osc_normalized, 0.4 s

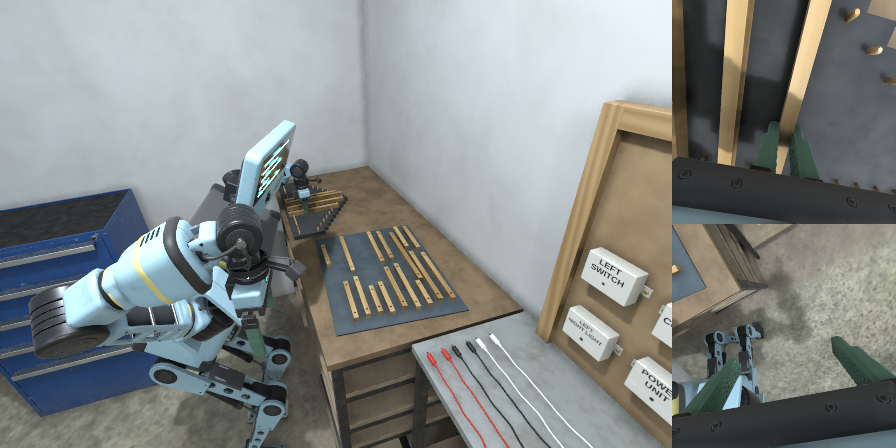R 271 -418 284, 0 0 -100, 0 -100 0, 110. L 282 526 30, 0 0 -100, 22 -98 0, 14. Base. Camera 429 -890 759, -1 87 -50, 100 -4 -8

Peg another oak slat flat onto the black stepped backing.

[0.000, 0.000, 0.000, 0.000, 0.000, 0.000, -1.00, -0.003, 0.000, 0.055, 0.003, 0.003, -0.001, 0.48, 0.000, 0.000, 0.000]
